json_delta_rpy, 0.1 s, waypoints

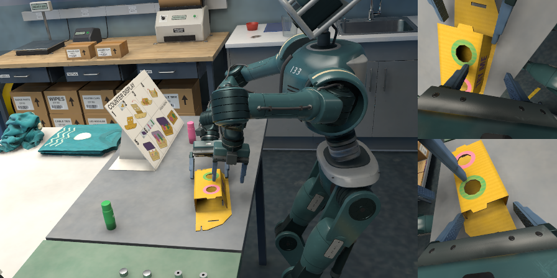R 413 20 25, 6 70 -71, 99 -11 -2, 110. L 346 100 59, 17 -3 -98, -98 -4 -17, 80. Base. Camera 309 1268 781, 7 -89 -44, -100 -3 -9

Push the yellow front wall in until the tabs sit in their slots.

{"right": {"position": {"x": -0.8, "y": 26.5, "z": -1.9}, "rotation": {"roll": -0.2, "pitch": -1.5, "yaw": 7.7}}, "left": {"position": {"x": -0.9, "y": 0.8, "z": -2.8}, "rotation": {"roll": 0.0, "pitch": 1.0, "yaw": 0.1}}, "base": {"forward": 0.5, "left": 0.1, "turn_left": 0.0}}
